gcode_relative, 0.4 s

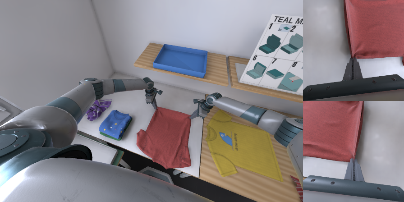R 641 -144 822, 0 24 -97, 100 -1 0, 3. L 644 157 822, 0 -24 -97, -100 0 0, 3. Base. Head 18 52. Camera 129 23 1594, 58 19 -79, 31 -95 0

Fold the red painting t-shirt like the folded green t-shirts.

T1 G91 G1 X0.0 Y0.0 Z0.0 A0.0 B0.0 C0.0 S0.0
T2 G91 G1 X-0.3 Y0.6 Z-0.1 A0.0 B0.0 C0.0 S19.7
